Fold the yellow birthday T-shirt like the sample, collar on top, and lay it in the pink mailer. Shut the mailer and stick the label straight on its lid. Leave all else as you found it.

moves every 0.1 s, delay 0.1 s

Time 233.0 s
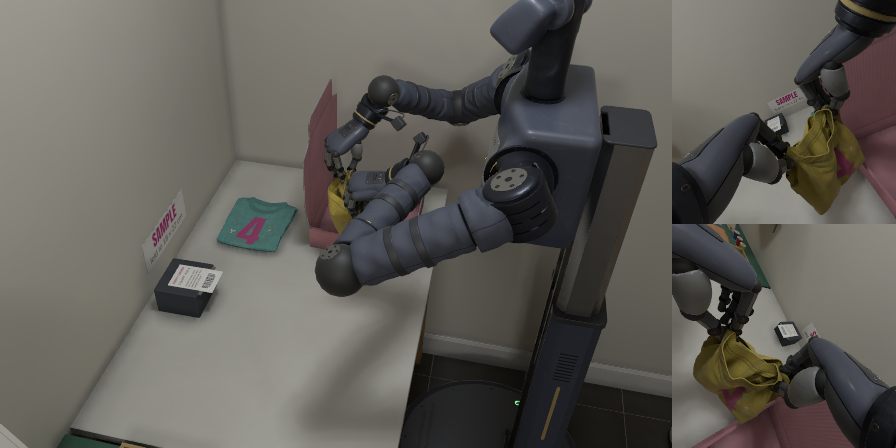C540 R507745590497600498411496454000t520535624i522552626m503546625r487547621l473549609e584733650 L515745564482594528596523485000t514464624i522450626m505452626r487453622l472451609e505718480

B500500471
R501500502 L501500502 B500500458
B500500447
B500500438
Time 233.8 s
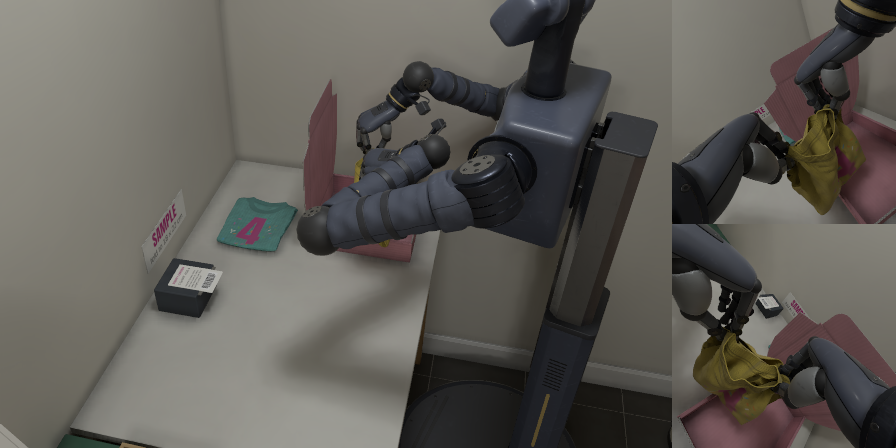C540 R530744619496600499401496483000t520535624i522552626m503546625r487547621l473549609e625732652 L530745591491594532587523456000t515464624i522450626m505452626r487453622l472451609e494718517

B500500429
B500500435
B500500443
B500500454
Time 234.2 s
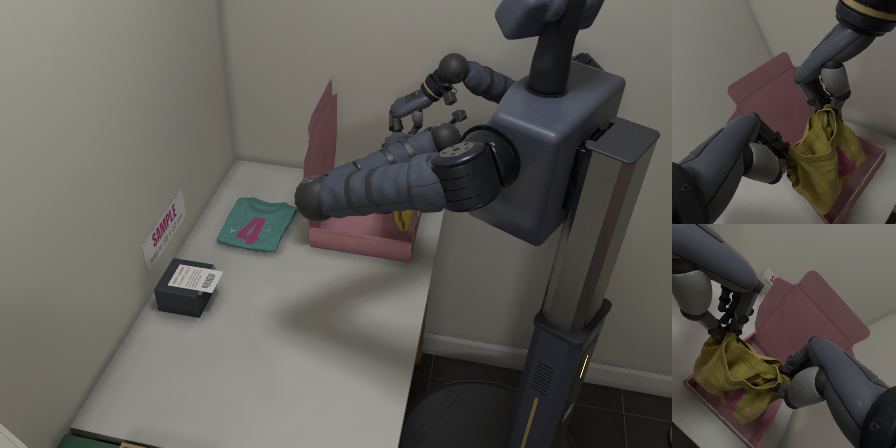C540 R551744633496600500400496504000t520535624i522552626m503546625r487547621l473549609e649733646 L544745606498594533576523439000t515464624i522450626m505452626r487453622l472451609e494718541

R499500499 B500500466
B500500478
B499500491
R498500499 L499500499 B490500499
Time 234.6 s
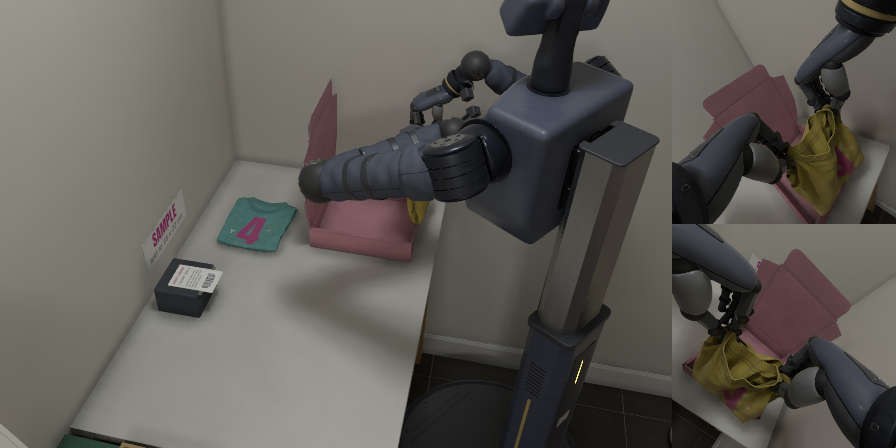C540 R561745638496600500401496513000t520535624i522552626m503546625r487547621l473549609e658733643 L552745612501594533570523432000t515464624i522450626m505452626r487453622l472451609e495718549

B476500501
B462500501
B455500500
L504497495 B458500500
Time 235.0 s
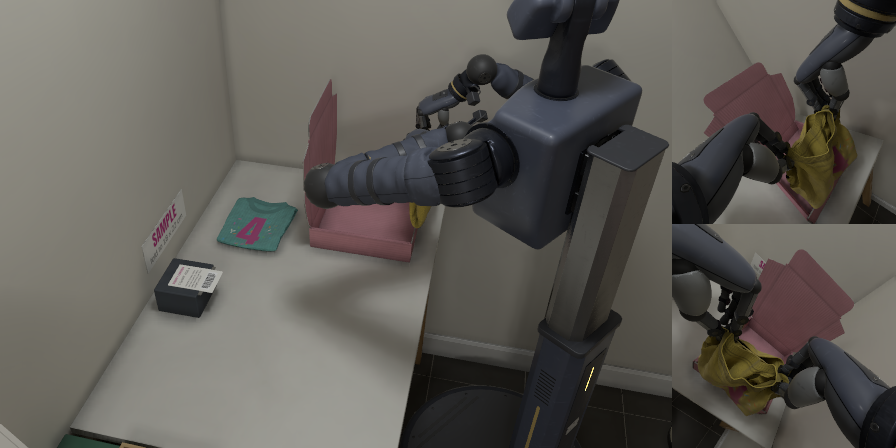C540 R567745630497600500401497513000t520535624i522552626m503546625r487547621l473549609e666733632 L559745603501594533570523432000t515464624i522450626m505452626r487453622l472451609e504718538

B469500500
R497502504 B485500500
hold
hold
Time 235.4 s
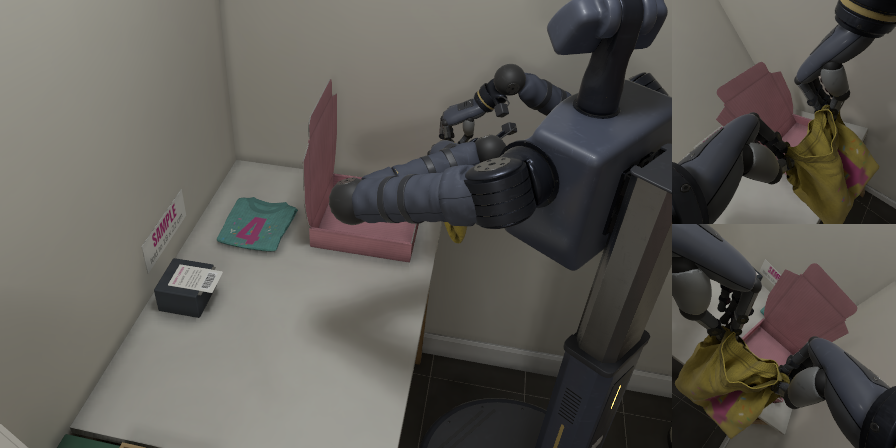C540 R576744620496600501401496513000t520535624i522552626m503546625r487547621l473549609e672733625 L567744593501594534570524432000t515464624i522450626m505452626r487453622l472451609e510718531

hold
hold
L503498497
hold
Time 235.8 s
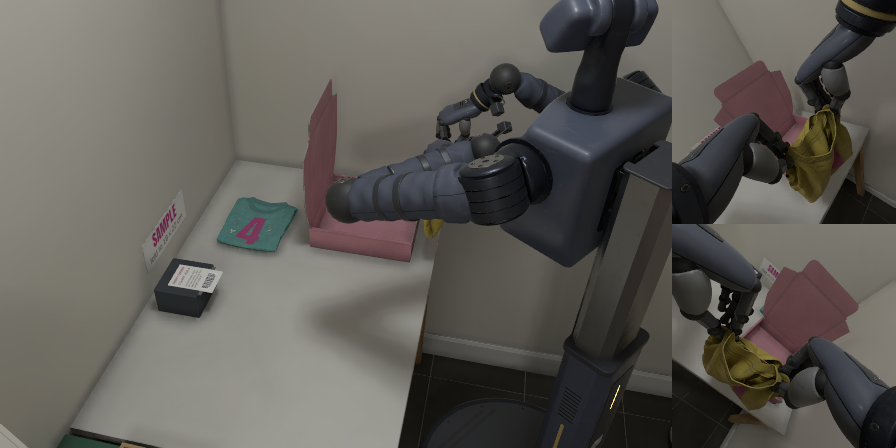C540 R575744621496600500401496513000t520535624i522552626m503546625r487547621l473549609e672733626 L566745594501594533570523432000t515464624i522450626m505452626r487453622l472451609e509718532

hold
hold
hold
hold
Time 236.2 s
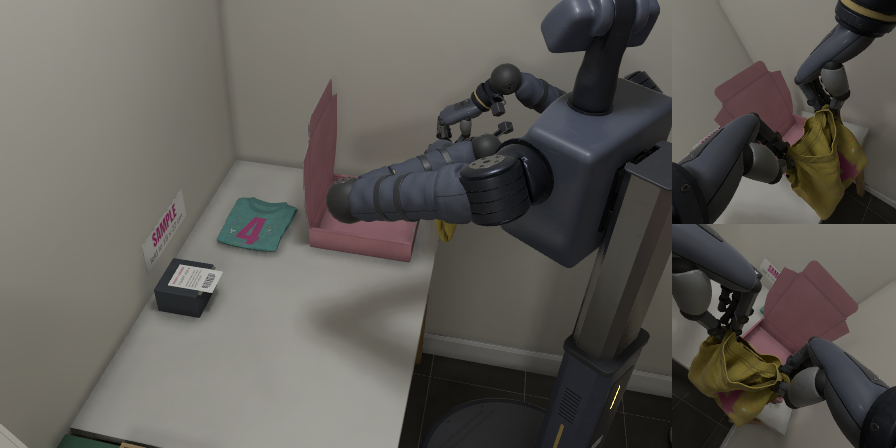C540 R575745621496600500401496513000t520535624i522552626m503546625r487547621l473549609e672733626 L566745595501594533570523432000t515464624i522450626m505452626r487453622l472451609e509718532

hold
hold
hold
R497500502 L497500502
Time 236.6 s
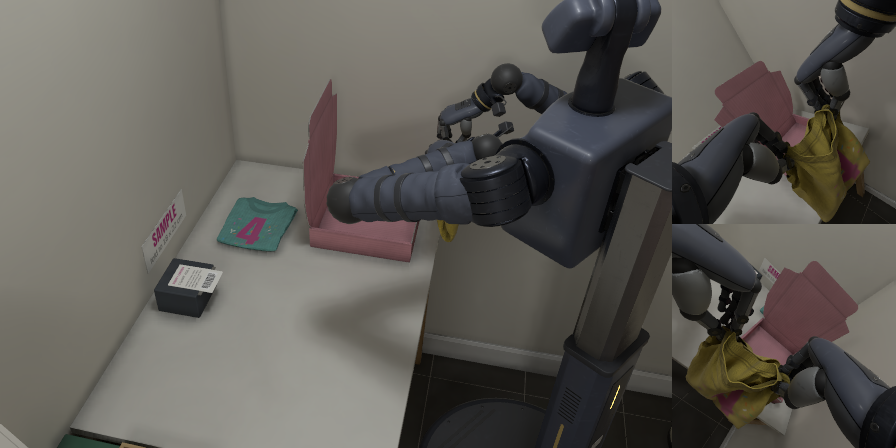C540 R575745621496600500401496513000t520535624i522552626m503546625r487547621l473549609e672733626 L566745594501594533570523432000t515464624i522450626m505452626r487453622l472451609e509718532

R494500505 L494500505
R489501509 L489501509
R484502514 L484502513
R480502518 L479502518
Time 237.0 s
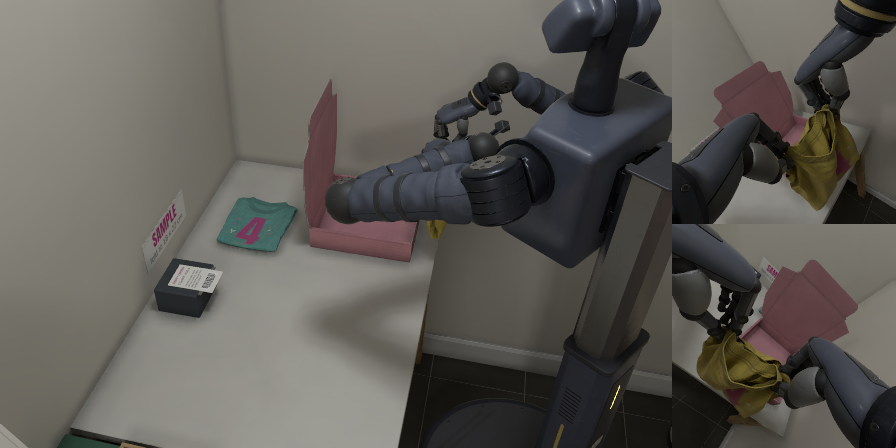C540 R572745624496600500401496513000t520535624i522552626m503546625r487547621l473549609e668733627 L563745597501594533570523432000t515464624i522450626m505452626r487453622l472451609e507717529

R478503520 L477502520e490491492
R477503520 L477503520e491490493
R477502520 L478502520e493493494
R479502518 L479502518e494495494
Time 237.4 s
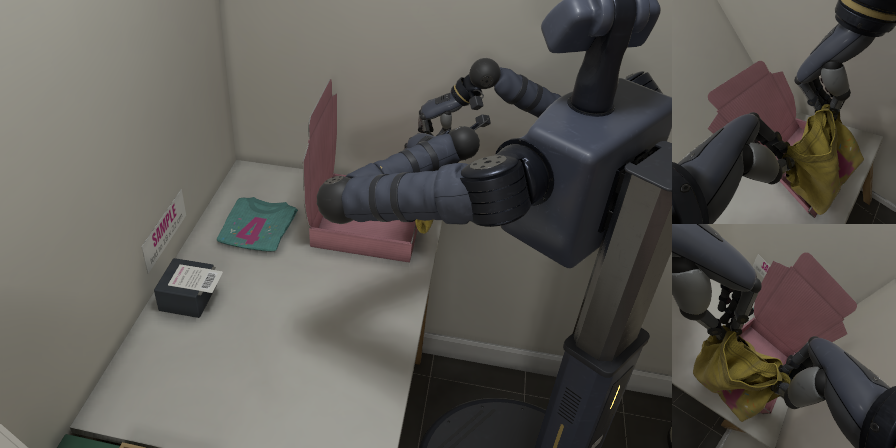C540 R562746633497600500401497513000t520535624i522552626m503546625r487547621l473549609e658732628 L553746606501594533570523432000t515464624i522450626m505452626r487453622l472451609e504713526

R482502515 L482502515e495496495
R488501511 L488501510e497497497
R493500506 L493500506e498499498
R497500502 L497499503e499500499
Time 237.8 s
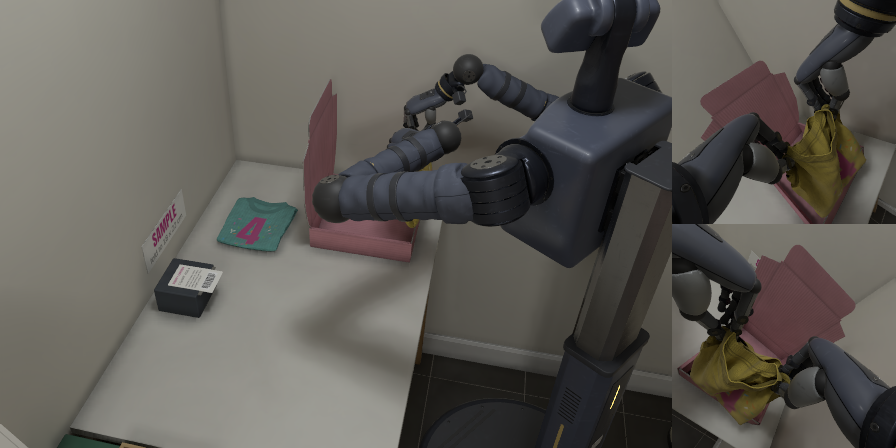C540 R555747639497600500401497513000t520535624i522552626m503546625r487547621l473549609e653731629 L546747612501594533570523432000t515464624i522450626m505452626r487453622l472451609e502712525

Le499499500
hold
hold
hold
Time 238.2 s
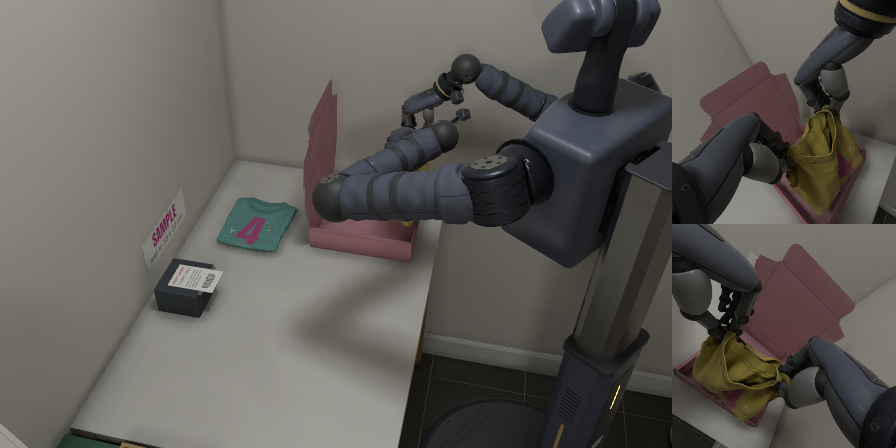C540 R554747639496600500401496513000t520535624i522552626m503546625r487547621l473549609e653731629 L546747613501594533570523432000t515464624i522450626m505452626r487453622l472451609e502712525

hold
R501499500 L501500500
R502499501 L503500500
hold
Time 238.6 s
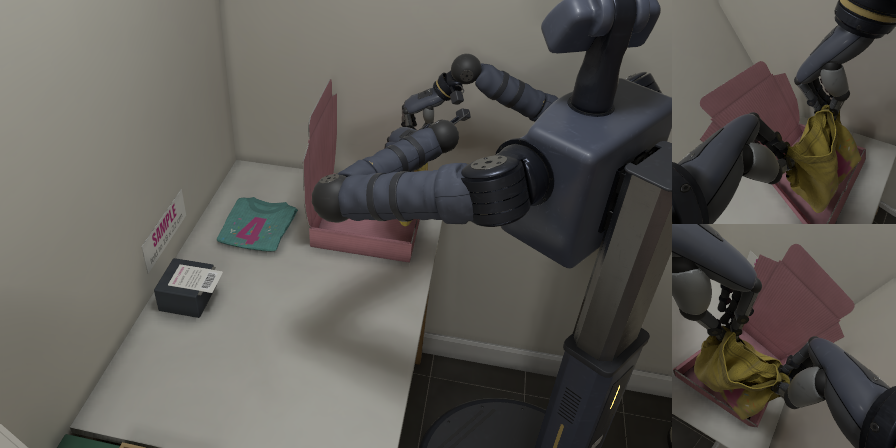C540 R555747639496600500401496513000t520535624i522552626m503546625r487547621l473549609e653731629 L546747613501594533570523432000t515464624i522450626m505452626r487453622l472451609e503712526

L501499500
R500500499
hold
hold
